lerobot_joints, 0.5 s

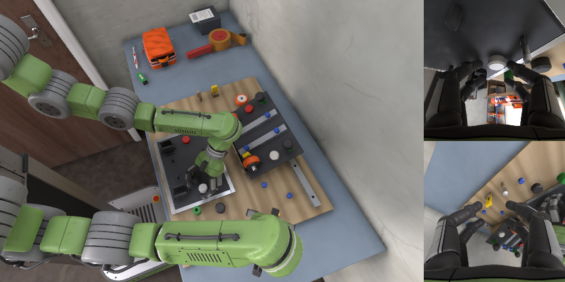R joints 25 -10 86 33 63 -128 -112, 537 -325 177, 21 23 -95, -74 67 0, 40, tips 18 -28 146, 18 28 146, -18 28 146, -18 -28 147. L joints -28 17 43 25 81 -134 -161, 405 -116 52, -53 -29 -80, 48 -88 0, 40, tips 18 29 146, 18 -28 146, -18 -27 146, -18 28 146. Torso joints 720. Base. Camera 409 -405 856, 11 48 -87, 93 -35 -8
{"right_j1.pos": 24.5, "right_j2.pos": -10.2, "right_j3.pos": 86.0, "right_j4.pos": 32.8, "right_j5.pos": 63.4, "right_j6.pos": -128.3, "right_j7.pos": -112.0, "right_grip.pos": 32, "right_thumb_x.pos": 18.4, "right_thumb_y.pos": -28.0, "right_thumb_z.pos": 146.4, "right_index_x.pos": 18.4, "right_index_y.pos": 27.7, "right_index_z.pos": 146.2, "right_middle_x.pos": -18.4, "right_middle_y.pos": 27.7, "right_middle_z.pos": 146.2, "right_ring_x.pos": -18.4, "right_ring_y.pos": -27.8, "right_ring_z.pos": 146.6, "left_j1.pos": -27.8, "left_j2.pos": 17.2, "left_j3.pos": 43.1, "left_j4.pos": 25.2, "left_j5.pos": 81.0, "left_j6.pos": -133.6, "left_j7.pos": -161.0, "left_grip.pos": 32, "left_thumb_x.pos": 18.3, "left_thumb_y.pos": 28.5, "left_thumb_z.pos": 146.4, "left_index_x.pos": 18.4, "left_index_y.pos": -27.9, "left_index_z.pos": 146.4, "left_middle_x.pos": -18.4, "left_middle_y.pos": -27.2, "left_middle_z.pos": 146.0, "left_ring_x.pos": -18.4, "left_ring_y.pos": 27.6, "left_ring_z.pos": 145.9, "t1.pos": 720.0, "forward.pos": 0.0, "left.pos": 0.0, "turn_left.pos": 0.0}

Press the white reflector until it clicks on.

{"right_j1.pos": 24.5, "right_j2.pos": -10.2, "right_j3.pos": 86.1, "right_j4.pos": 32.8, "right_j5.pos": 63.3, "right_j6.pos": -128.2, "right_j7.pos": -112.0, "right_grip.pos": 32, "right_thumb_x.pos": 18.4, "right_thumb_y.pos": -28.2, "right_thumb_z.pos": 146.4, "right_index_x.pos": 18.4, "right_index_y.pos": 27.9, "right_index_z.pos": 146.3, "right_middle_x.pos": -18.4, "right_middle_y.pos": 27.9, "right_middle_z.pos": 146.3, "right_ring_x.pos": -18.4, "right_ring_y.pos": -27.8, "right_ring_z.pos": 146.3, "left_j1.pos": -28.4, "left_j2.pos": 13.8, "left_j3.pos": 52.7, "left_j4.pos": 21.9, "left_j5.pos": 81.4, "left_j6.pos": -136.3, "left_j7.pos": -145.9, "left_grip.pos": 25, "left_thumb_x.pos": 18.3, "left_thumb_y.pos": 23.1, "left_thumb_z.pos": 146.4, "left_index_x.pos": 18.4, "left_index_y.pos": -22.9, "left_index_z.pos": 146.3, "left_middle_x.pos": -18.4, "left_middle_y.pos": -23.3, "left_middle_z.pos": 146.0, "left_ring_x.pos": -18.4, "left_ring_y.pos": 23.6, "left_ring_z.pos": 146.0, "t1.pos": 720.0, "forward.pos": 0.1, "left.pos": -0.1, "turn_left.pos": 0.0}
